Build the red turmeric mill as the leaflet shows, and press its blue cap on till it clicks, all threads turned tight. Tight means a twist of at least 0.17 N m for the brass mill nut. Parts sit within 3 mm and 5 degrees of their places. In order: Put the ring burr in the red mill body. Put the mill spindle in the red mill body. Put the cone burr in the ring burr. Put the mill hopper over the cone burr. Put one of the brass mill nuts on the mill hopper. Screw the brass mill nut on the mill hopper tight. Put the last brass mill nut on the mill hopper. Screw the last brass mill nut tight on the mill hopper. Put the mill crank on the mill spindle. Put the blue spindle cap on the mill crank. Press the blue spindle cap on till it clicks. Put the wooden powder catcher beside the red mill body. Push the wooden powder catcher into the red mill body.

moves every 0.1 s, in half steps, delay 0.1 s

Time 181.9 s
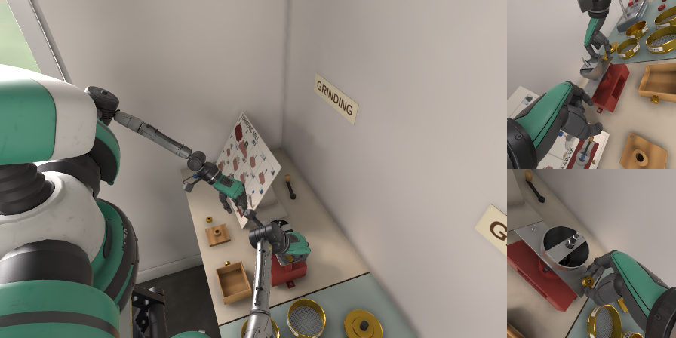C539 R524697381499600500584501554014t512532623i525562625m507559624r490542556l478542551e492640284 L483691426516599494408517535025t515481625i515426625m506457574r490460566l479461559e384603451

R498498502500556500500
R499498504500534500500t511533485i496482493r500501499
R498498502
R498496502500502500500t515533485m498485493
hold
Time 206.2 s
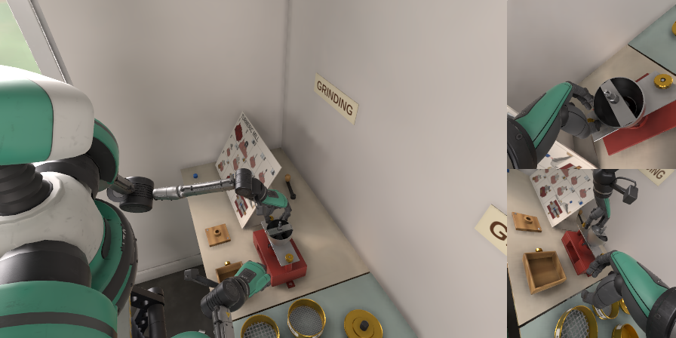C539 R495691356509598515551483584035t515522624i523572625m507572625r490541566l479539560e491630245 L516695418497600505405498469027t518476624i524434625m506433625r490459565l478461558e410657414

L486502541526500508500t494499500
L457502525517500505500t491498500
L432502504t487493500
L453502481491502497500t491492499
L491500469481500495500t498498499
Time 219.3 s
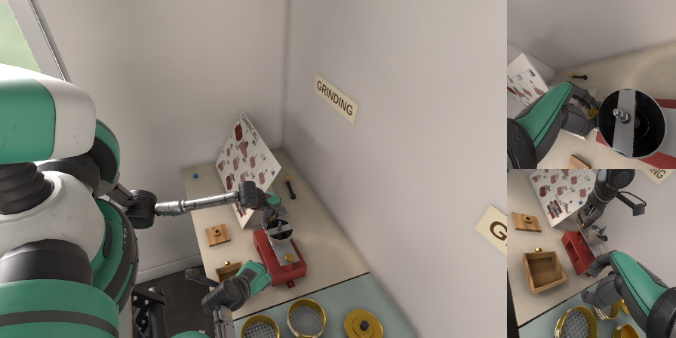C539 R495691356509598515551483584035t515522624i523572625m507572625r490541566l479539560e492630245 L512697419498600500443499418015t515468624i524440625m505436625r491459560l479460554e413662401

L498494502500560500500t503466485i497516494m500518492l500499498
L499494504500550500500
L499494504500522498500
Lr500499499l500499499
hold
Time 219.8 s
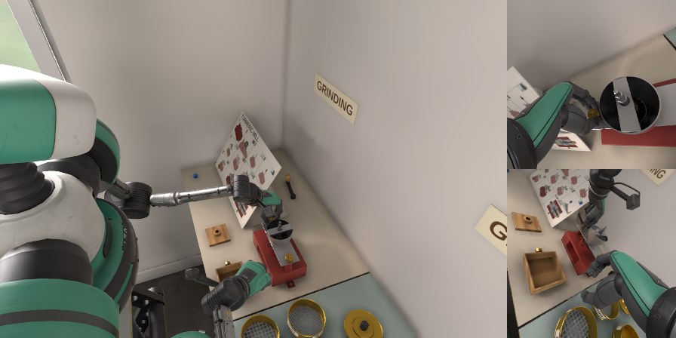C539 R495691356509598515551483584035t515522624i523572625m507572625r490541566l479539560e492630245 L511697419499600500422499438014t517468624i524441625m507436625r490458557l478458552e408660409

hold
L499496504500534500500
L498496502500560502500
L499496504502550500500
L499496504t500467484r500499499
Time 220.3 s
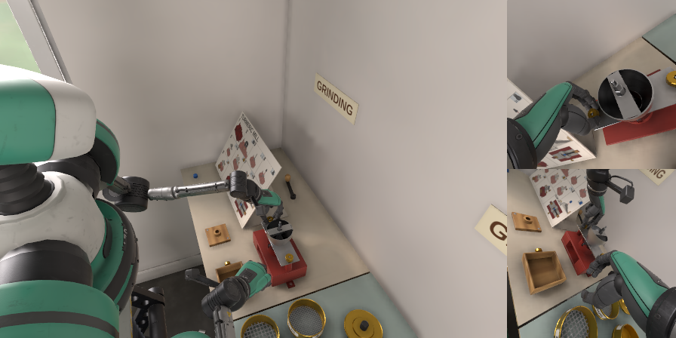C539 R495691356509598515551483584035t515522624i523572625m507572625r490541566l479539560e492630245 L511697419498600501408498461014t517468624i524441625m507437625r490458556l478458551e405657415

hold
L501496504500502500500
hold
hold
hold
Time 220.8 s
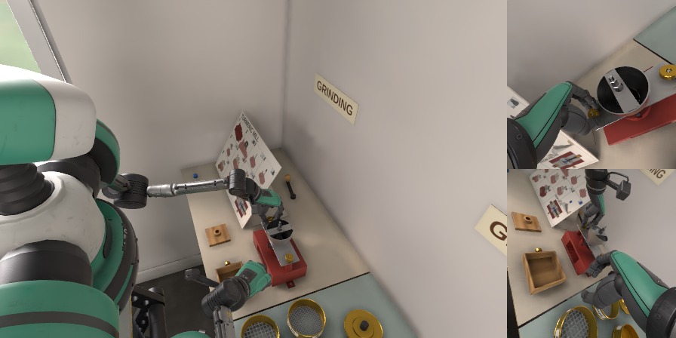C539 R495691356509598515551483584035t515522624i523572625m507572625r490541566l479539560e492630245 L511697419498600501407499463014t517468624i524441625m507437625r490457556l478458551e404657416

L499496504500532500500
L499496504500560500500
L499496504500550500500
L499496504500522500500
hold
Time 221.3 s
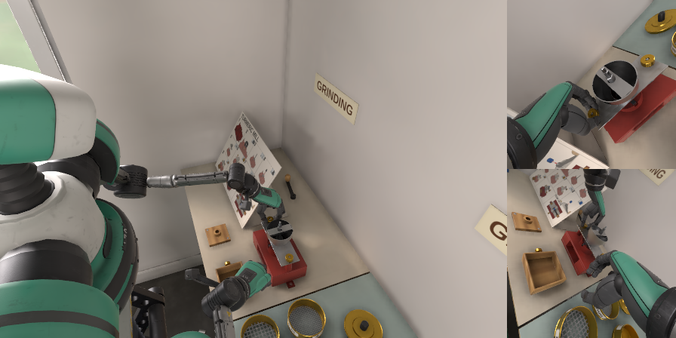C539 R495691356509598515551483584035t515522624i523572625m507572625r490541566l479539560e492630245 L511697419498600501400498491014t517468624i524441625m507436625r490457556l478458551e403653423

Lt499467484i497515494
hold
L501496504500518498500
L501498504500550498500
L501498506500556500500
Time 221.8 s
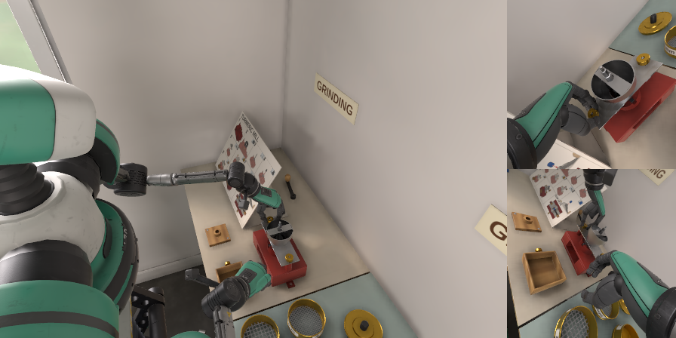C539 R495691356509598515551483584035t515522624i523572625m507572625r490541566l479539560e492630245 L511697419499600501400499500014t515468624i524441625m507436625r490457556l478458551e403652423

L501496506500534500500
hold
hold
hold
Lt499482494i498507498m499510497
Lt500501500i500501500m500501500
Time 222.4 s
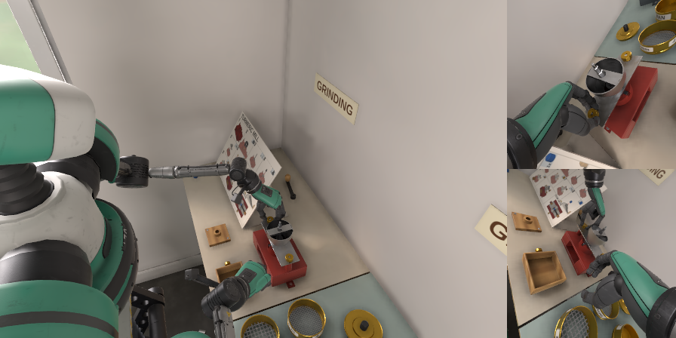C539 R495691356509598515551483584035t515522624i523572625m507572625r490541566l479539560e492630245 L510697420499600501402499521015t515468624i524441625m506436626r490457556l478458551e404648428

Li500499500m500499500
Lt500501500i500499500m500499500
Lt499501499i500498499m500498499
Lt499501499i500498499m500497499
Lt499506500i500492500m500494500r500501504l501502502
Lt499506500i499491500m500496500l500501503
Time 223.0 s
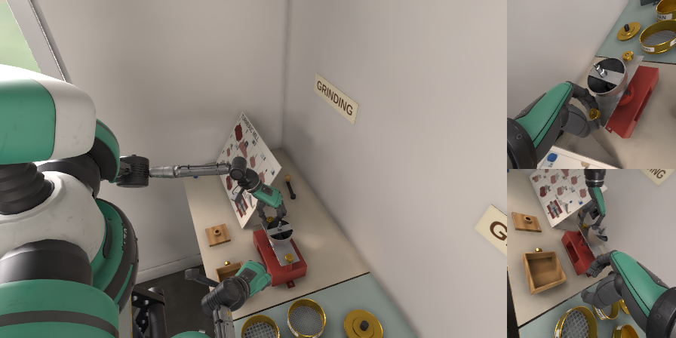C539 R495691356509598515551483584035t515522624i523572625m507572625r490541566l479539560e492630245 L511696420499600501402499521022t515472624i525437625m507433625r490457556l478458551e404648428

Lt500504500m500499500r500502507l501502506
Lt500501500i499498500l500501504
Lr500499503
Lr500500502l500500502
Li500501500r500500502
Lt500499500
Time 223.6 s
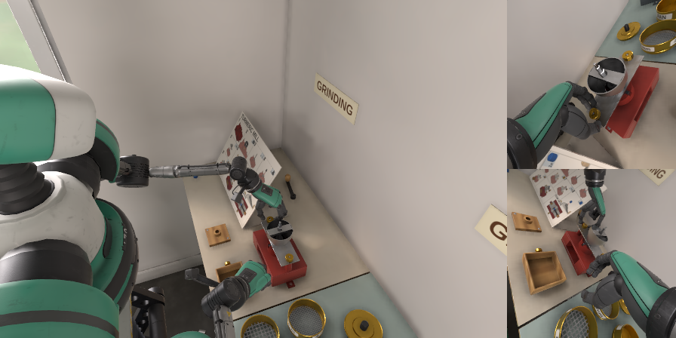C539 R495691356509598515551483584035t515522624i523572625m507572625r490541566l479539560e492630245 L511696420499600501402499521031t515477624i524430625m507430625r490459565l478460558e404648428

Lr500501501l500500501
L500500500500496500500r500501501
L500500500500468500500
L500500498500436500500
L502498498500418500500l501501501
L502498498502414500500
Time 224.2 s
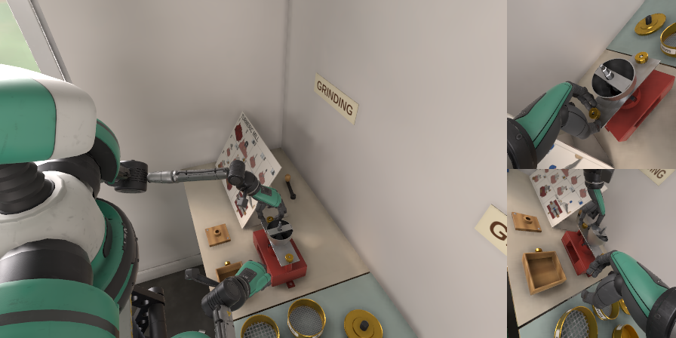C539 R495691356509598515551483584035t515522624i523572625m507572625r490541566l479539560e492630245 L511697420498600500400498493031t515476624i524430625m507430625r490460566l478460559e403651425

L502500500502414500500
L502500502502414500500
L502500502502414500500
L502498500502420500500
L502498498502446500500
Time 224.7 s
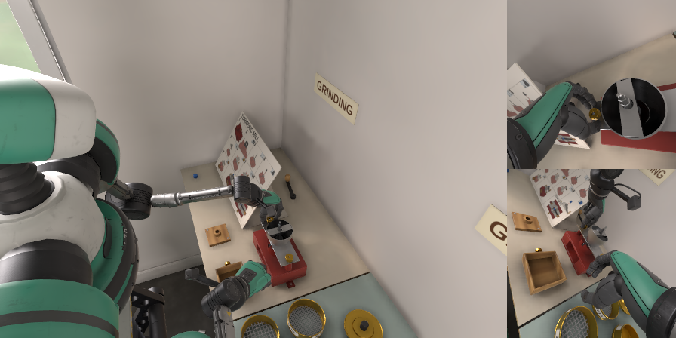C539 R495691356509598515551483584035t515522624i523572625m507572625r490541566l479539560e492630245 L511697420498600500431499427031t515476624i524430625m507430625r490460566l479461560e409660408

hold
hold
hold
hold
Lt500498500i500501500m500502500
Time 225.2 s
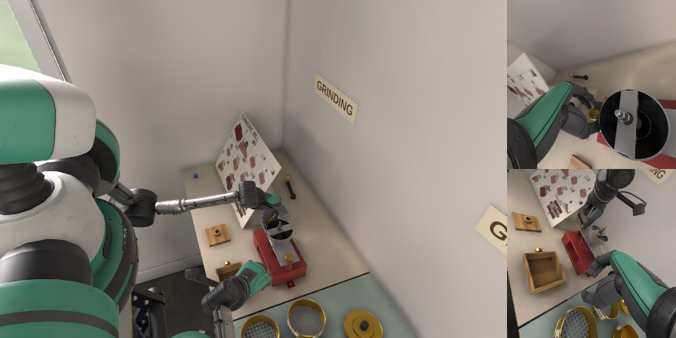C539 R495691356509598515551483584035t515522624i523572625m507572625r490541566l479539560e492630245 L511696420498600501444500417031t515476624i524430625m507430625r490460566l479461560e413662403

Lt500496500i500504500m500505500
hold
Lt500496500i500504500m500505500
Lt500497500i500504500m500505500
Lt500497500i500504500m499500500
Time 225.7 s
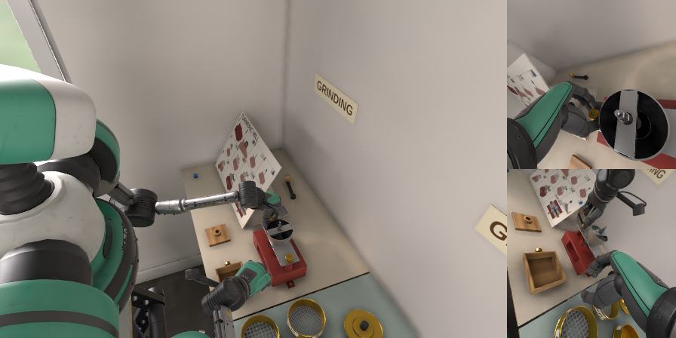C539 R495691356509598515551483584035t515522624i523572625m507572625r490541566l479539560e492630245 L511696420498600501444500417021t515472624i524435625m507436626r490460566l479461560e413662403

Lt500502500i500504500m500499500
Li500504500
Lt500494499i500502500m500503499
Lt501482496i499507498m499509497r500499498l500500498
Lt502476492i498509496m499511495r500500497l501500497
Lt502482495i498508497m500508497r500500497
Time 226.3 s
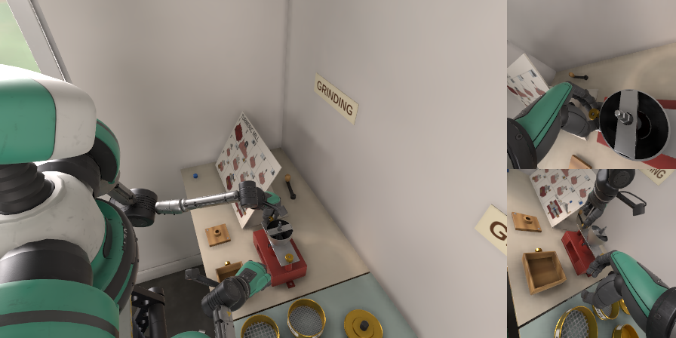C539 R495691356509598515551483584035t515522624i523572625m507572625r490541566l479539560e492630245 L511696420498600501444500417017t515470624i524439625m506437625r490460565l479461559e413662403

Lt502480493i498510496m500510496r500500497l501500497
Lt502477491i498512496m500511495r500500497
Lr500500497l500500497
Lr500500497
Ll500500498
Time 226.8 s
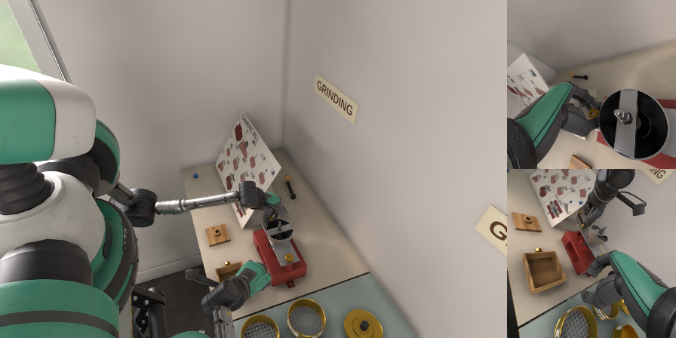C539 R495691356509598515551483584035t515522624i523572625m507572625r490541566l479539560e492630245 L511696420498600501444500417016t515469624i523439625m506437625r491460559l479461554e413662403

Lr500499497l500499498
hold
hold
L500498502r499499499l500499499
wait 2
L500496502500534500500t501475490m500512495r500498499l500499499
L500494500500562500500t502471489i498514495m500513495
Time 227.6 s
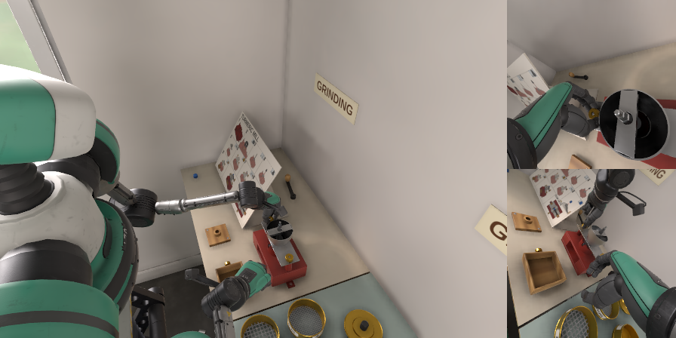C539 R495691356509598515551483584035t515522624i523572625m507572625r490541566l479539560e492630245 L511696420498600501444500417016t515469624i523439625m506437625r490459557l478459551e413662403

L500494500500552500500t502468486i498515494m499515493
L500494500500524498500t503467485i498516493
hold
Li497515494m500515493
hold
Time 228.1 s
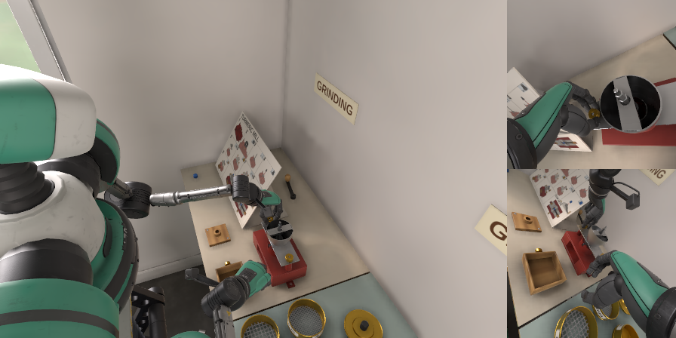C539 R495691356509598515551483584035t515522624i523572625m507572625r490541566l479539560e492630245 L511696419499600501421500438014t515468624i525441624m505438625r490457556l478458551e408660409

L502496502500516500500
L500496502498548500500
L500496502500556500500
L500496502500534500500
hold
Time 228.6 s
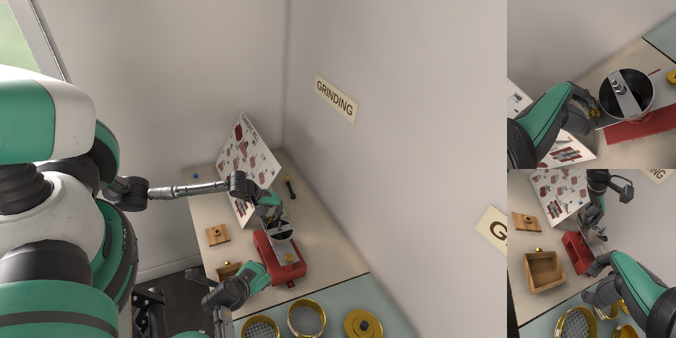C539 R495691356509598515551483584035t515522624i523572625m507572625r490541566l479539560e492630245 L511697420498600501409499459014t517468624i524440624m504438625r490457556l478458551e405658415

Lt500468485m501516492
hold
L500496502500506500500
L500496502500534500500
L498496502498558500500
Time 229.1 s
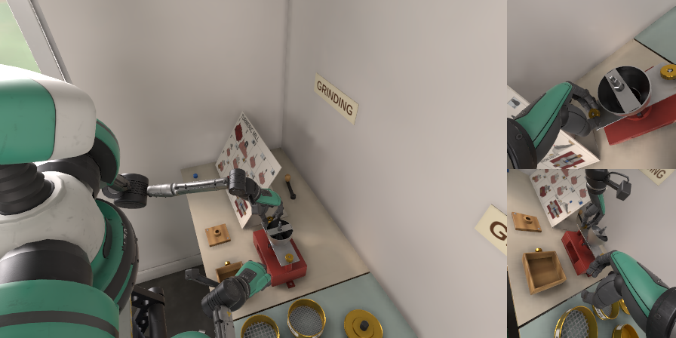C539 R495691356509598515551483584035t515522624i523572625m507572625r490541566l479539560e492630245 L511696420498600501407499464015t517469624i524440624m505438625r490457556l478458551e405657416

L498496502498548500500t499468485m500516492
hold
hold
Lt497468485
hold
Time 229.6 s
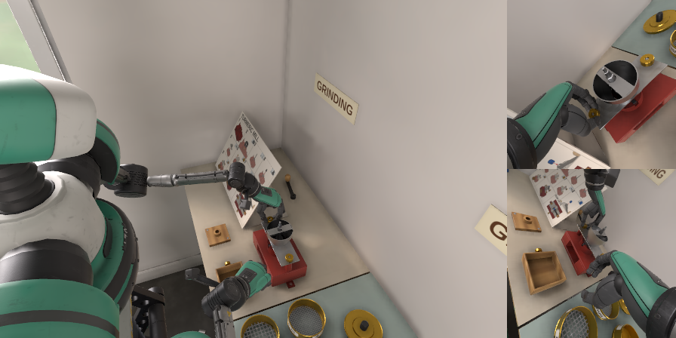C539 R495691356509598515551483584035t515522624i523572625m507572625r490541566l479539560e492630245 L511696420498600501400498491014t518468624i524440624m506438625r490457556l478458551e403653423

L500496502500518500500
L500498502500550500500
L499496504500558498500
hold
L501496504t496468485i497513495
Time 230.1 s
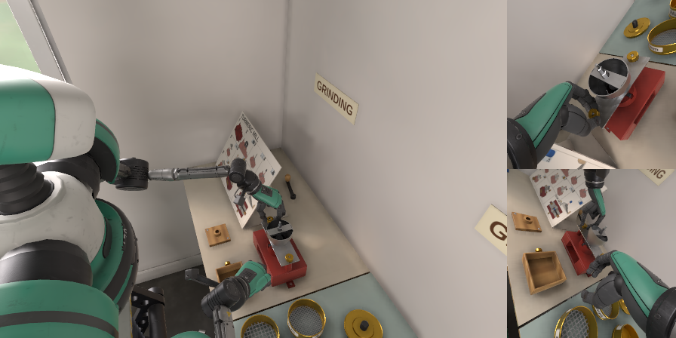C539 R495691356509598515551483584035t515522624i523572625m507572625r490541566l479539560e492630245 L511696420499600501401498516014t518468624i524440624m506438625r490457556l478458551e404649427

L501496504500502500500
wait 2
Lt498476490i498510496m500512494
Lt498491498i499504499m500504499
Lt500501500i500499500m500499500
Li500499500m500499500
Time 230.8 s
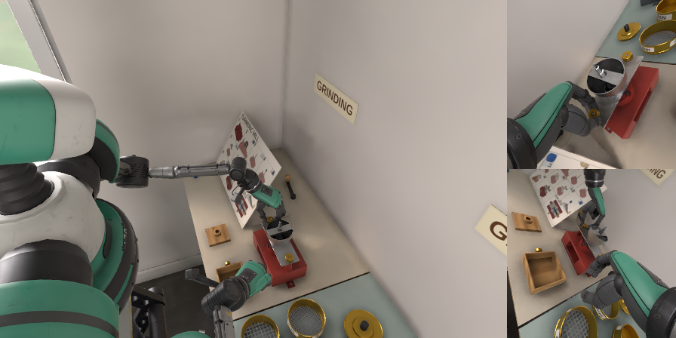C539 R495691356509598515551483584035t515522624i523572625m507572625r490541566l479539560e492630245 L511696420499600501402499521017t518470624i524439625m506437625r490457556l478458551e404648428

Lt499501500i500498500m500498500
Lt499501500i500498500m500498500
Lt499505500i500495500m500495500r500501501l500501501
Lt497506500i500493500r500501502
Lt497504500r500502506l500501504
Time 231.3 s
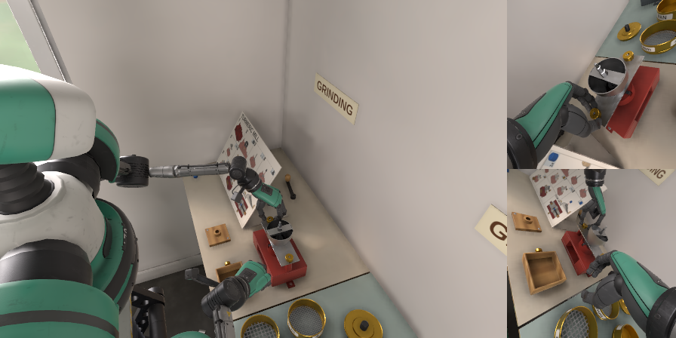C539 R495691356509598515551483584035t515522624i523572625m507572625r490541566l479539560e492630245 L511696421499600501402499521026t518474624i524434625m506432625r490458556l478459551e404648428

Li500498500r500501504l501501504
L500500498t499500500l501501506
Lr500502503
Lr500502503l500501504
Lr500501503l500500502
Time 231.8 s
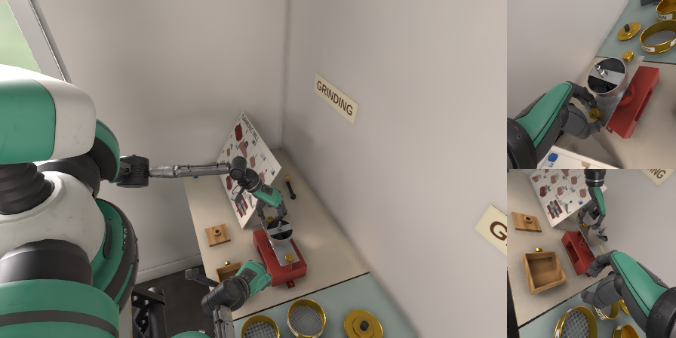C539 R495691356509598515551483584035t515522624i523572625m507572625r490541566l479539560e492630245 L511696420499600501402499521031t515477624i524431625m506431625r490460562l479461558e404648428

Lr500500502
hold
Lr500499501
Lr500499501
L498502498
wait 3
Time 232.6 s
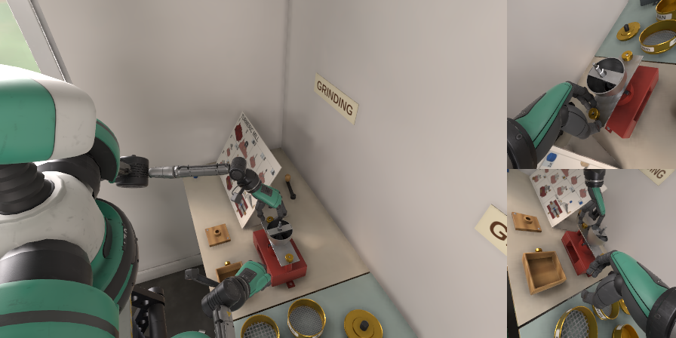C539 R495691356509598515551483584035t515522624i523572625m507572625r490541566l479539560e492630245 L511696420499600501402499521031t515477624i524431625m506431625r490460566l478461559e404648428

L502498500500468500500
L502500500500434500500
L502500498500416500500
L500498500500414500500
L502498500502414500500
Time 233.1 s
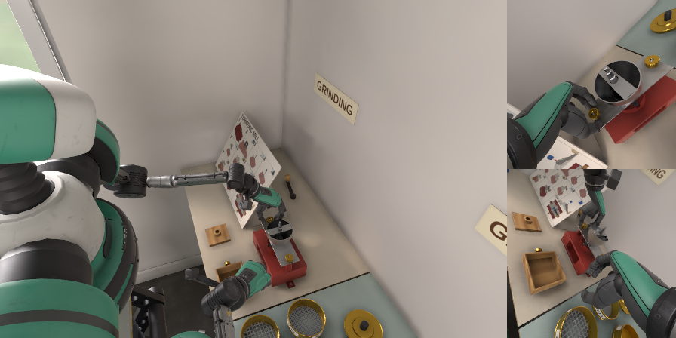C539 R495691356509598515551483584035t515522624i523572625m507572625r490541566l479539560e492630245 L511697420499600500402499478031t515477624i524431625m506431625r490460566l478461559e403653422

L502500500502414500500
L502500500502414500500
L502500500500420500500
L502498500502446500500
hold
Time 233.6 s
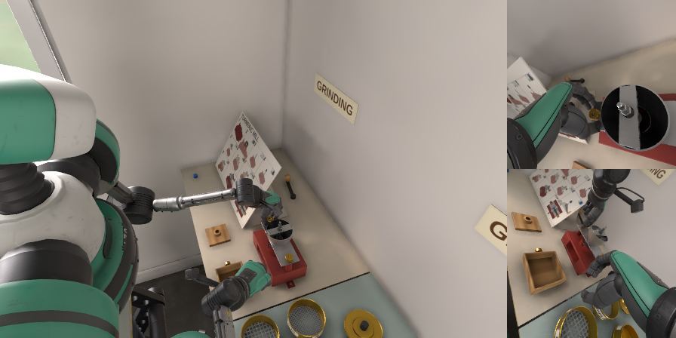C539 R495691356509598515551483584035t515522624i523572625m507572625r490541566l479539560e492630245 L511696420499600500442500418031t515477624i524431625m506431625r490460566l478461559e413662403

hold
hold
hold
Lt500497500i500502500m500503500
Lt500495500i500504500m500505500
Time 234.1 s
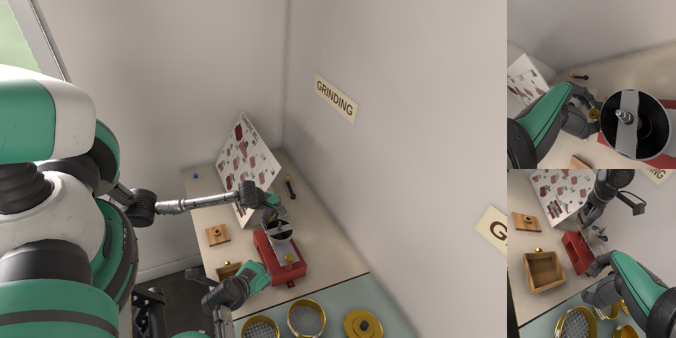C539 R495691356509598515551483584035t515522624i523572625m507572625r490541566l479539560e492630245 L511696420499600501444500417030t515476624i524431625m506431625r490460566l478461559e413662402

hold
Lt500496500i500504500m500505500
Lt500496500i500504500m500505500
Lt500501500i500504500m500505500
Li500504501m500500499
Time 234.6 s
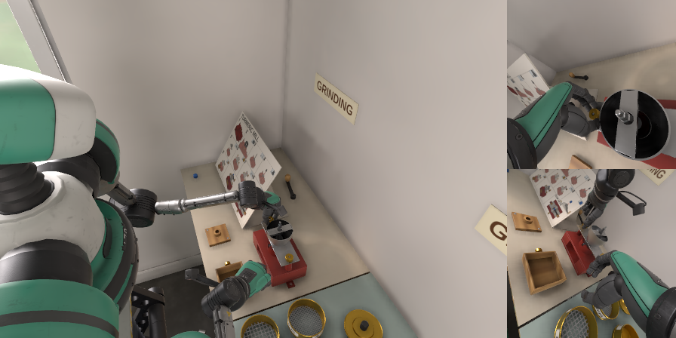C539 R495691356509598515551483584035t515522624i523572625m507572625r490541566l479539560e492630245 L511696420499600501444500417020t515472625i524437625m506437626r490460566l478461559e413662402

Li500504500m500499499
Lt500498500i500501500m500502500
Lt501485497i499505498m500508498r500500499l501500499
Lt502477493i498509496m500512495r500500497l501500497
Lt502475491i498511495m499513494
Lt502475491i498512496m499514494r500500497
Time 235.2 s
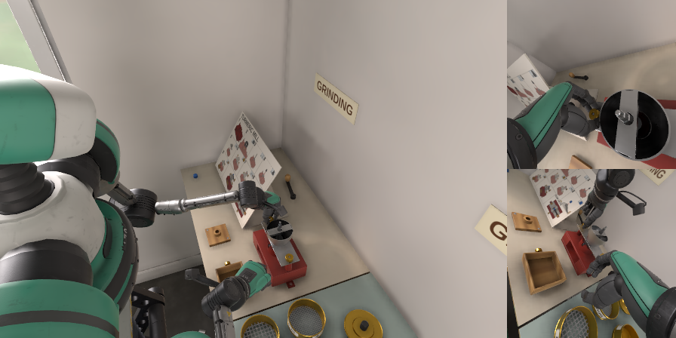C539 R495691356509598515551483584035t515522624i523572625m507572625r490541566l479539560e492630245 L511696420499600501444500417017t516471624i524439625m506438626r490460565l479461558e413662402

Lm499514494r500500497l500500498
Lt502475490i498511496m500515493l500500498
Lt502474490r500500497l500499498
Li497512496r500500497l501499498
Lt501473489i497512495l500499498
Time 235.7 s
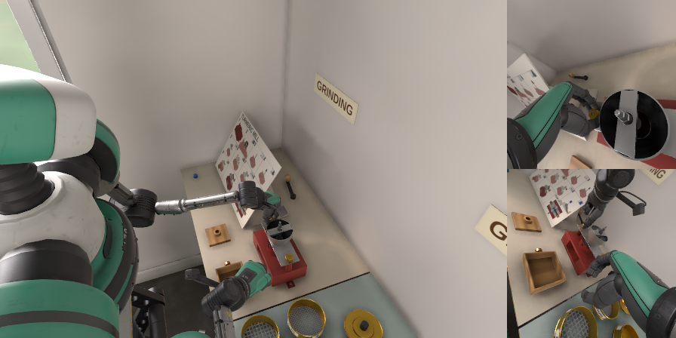C539 R495691356509598515551483584035t515522624i523572625m507572625r490541566l479539560e492630245 L511696420499600501444500417016t516470624i524440625m507438625r490460559l479460554e413662402

Lt501472489m499516492r500499498l500499498
L498500500500504500500t502468486i497515494m499519491l500499498
L500498498498534500500t502467485r499499499
L500496498498560500500r499499499l500499499
L498496498500550500500i498515494m496519490
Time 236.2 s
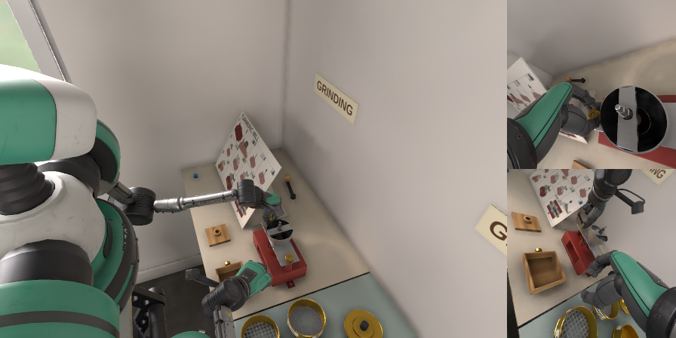C539 R495691356509598515551483584035t515522624i523572625m507572625r490541566l479539560e492630245 L512696420498600501428499431016t518470624i523440625m509438625r490459557l479458551e410661407

hold
L500496498500506500500t498468485r500498499
hold
Lt496471487i498513495m502520490
hold
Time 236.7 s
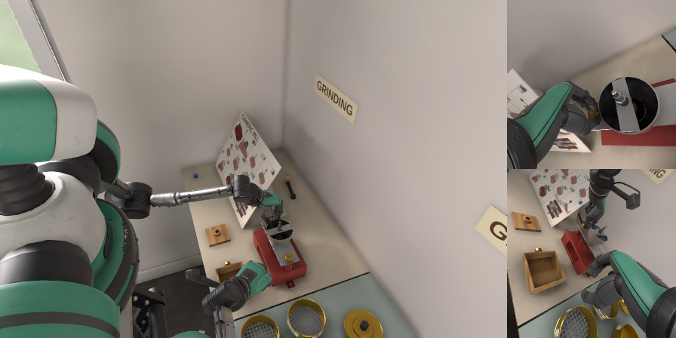C539 R496691356509598515551483584035t515522624i523572625m507572625r490541566l479539560e492630245 L512696419498600501421499439011t520467623i524443624m505438625r490457556l478458551e408660409

L496498503500516500500
L495498505500546502500t495471487i498508497m495522489
L493498505500554502500
L492498511500532500500t496471486i499505498m494525487
Lt495473487i499503499m496527486
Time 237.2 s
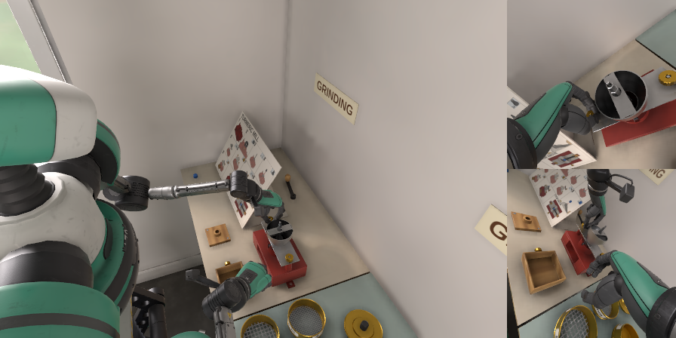C539 R496691356509598515551483584035t515522624i523572625m507572625r490541566l479539560e492630245 L512696418498600501407499462004t519462622i522450622m509437626r490457556l478458551e406658414

hold
Lt499478489i498508497m498522490
Lt498481491i498512495
Lt497491496i499506497m500514493r500501502l500501501
L488502512t494510503i500495500m501500498r500501504l501501503
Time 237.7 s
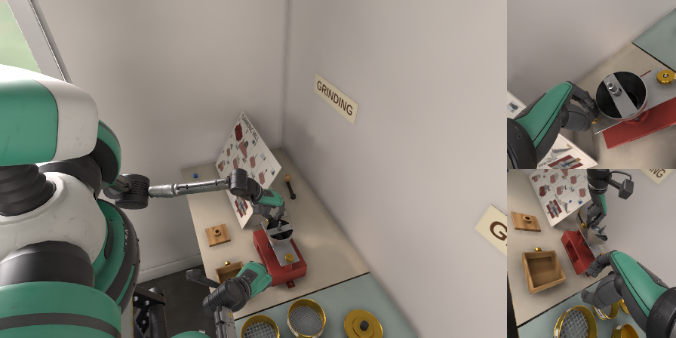C539 R496691356509598515551483584035t515522624i523572625m507572625r490541566l479539560e492630245 L513696418499600500407499464000t523452619i524444625m506440626r490457556l478458551e405657415

Lt493523505i501487501m500491499r500503507l501502507
Lt492524505i501488500m500490499r500502508l501502506
Lt489525505i500491501m500491500r500501505
Lt490517502m500497500r500500502l500501502
Lt497505500r500500501
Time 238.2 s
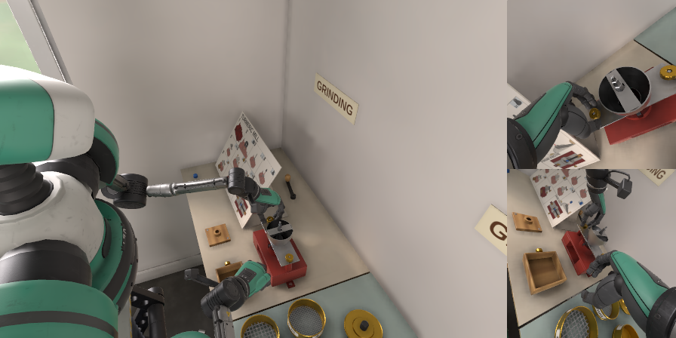C539 R495691356509598515551483584035t515522624i523572625m507572625r490541566l479539560e492630246 L511696420499600501407499463034t514479625i524430626m506429625r490460565l479461558e404657416

Lt501499500r500500501l500500501
Lt502496500m500501500
hold
hold
hold
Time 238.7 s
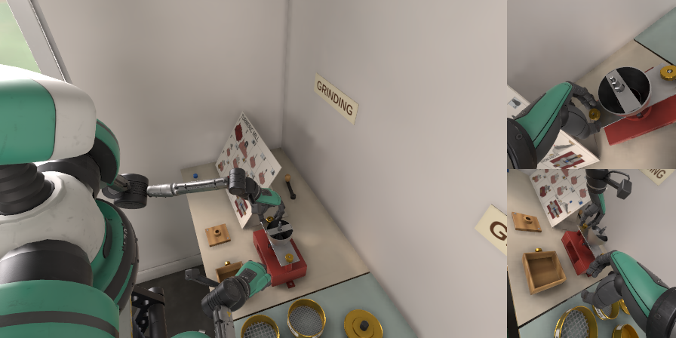C539 R495691356509598515551483584035t515522624i523572625m507572625r490541566l479539560e492630245 L511696420498600501407499463032t514477624i523430626m506430625r490460566l479461559e405657416

L500500502500468500500e513510478
L500502502500434500500
L502500498500416500500
L502500498502418500500
L502498500502446500500
